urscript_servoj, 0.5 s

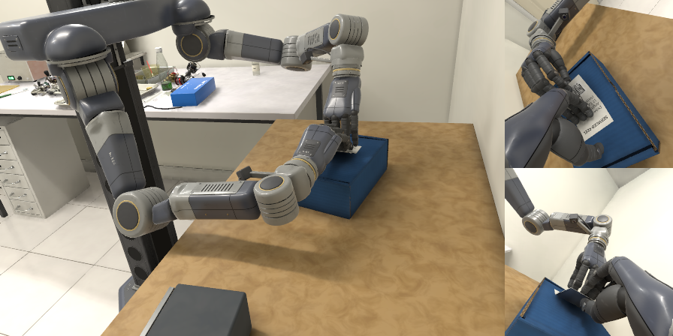R joints 27 42 -35 63 116 -77 -82, 554 -43 876, 12 84 -53, 8 52 85, 6, tips 14 38 124, 21 58 125, 4 59 126, -12 55 121, -28 55 109. L joints 17 79 -65 65 84 -88 -54, 562 47 862, 14 21 -97, 8 97 22, 46, tips 15 -16 125, 21 -76 125, 4 -78 126, -12 -78 122, -27 -81 109. Torso joints 439. Base. Camera 787 -777 1246, -45 77 -46, 89 44 -12
servoj([0.4766, 0.7287, -0.6087, 1.1070, 2.0257, -1.3515, -1.4304]) # right
rq_move(239) # right
set_thumb([0.014, 0.038, 0.124]) # right
set_index([0.021, 0.058, 0.125]) # right
set_middle([0.004, 0.059, 0.126]) # right
set_ring([-0.012, 0.055, 0.121]) # right
set_little([-0.028, 0.055, 0.109]) # right
servoj([0.3007, 1.3810, -1.1317, 1.1259, 1.4667, -1.5296, -0.9489]) # left
rq_move(133) # left
set_thumb([0.015, -0.016, 0.125]) # left
set_index([0.021, -0.076, 0.125]) # left
set_middle([0.004, -0.078, 0.126]) # left
set_ring([-0.012, -0.078, 0.122]) # left
set_little([-0.027, -0.081, 0.109]) # left
set_torso([0.439])
set_base([0.000, 0.000, 0.0000])

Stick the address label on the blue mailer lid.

servoj([0.4841, 0.7315, -0.6054, 1.1035, 2.0270, -1.3620, -1.4288]) # right
rq_move(199) # right
set_thumb([0.016, 0.027, 0.124]) # right
set_index([0.021, 0.062, 0.125]) # right
set_middle([0.004, 0.063, 0.125]) # right
set_ring([-0.012, 0.062, 0.122]) # right
set_little([-0.028, 0.065, 0.109]) # right
servoj([0.2986, 1.3774, -1.1396, 1.1221, 1.4595, -1.5275, -0.9505]) # left
rq_move(122) # left
set_thumb([0.016, -0.016, 0.124]) # left
set_index([0.021, -0.085, 0.126]) # left
set_base([0.000, 0.000, -0.0003])
